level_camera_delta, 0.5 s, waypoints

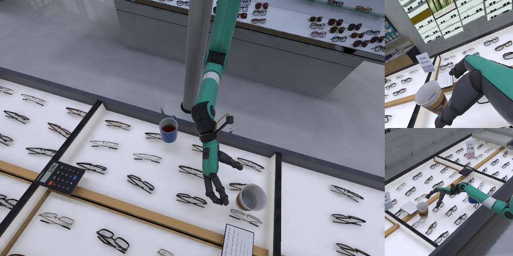R 192 614 164, 70 56 -44, -52 -1 -85, 119, tips 21 -13 152, 30 127 154, 6 130 155. Camera 726, 7 84 53, 100 -9 0

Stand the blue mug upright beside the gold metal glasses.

R422411609496540497500t500500500i500502499m500500500
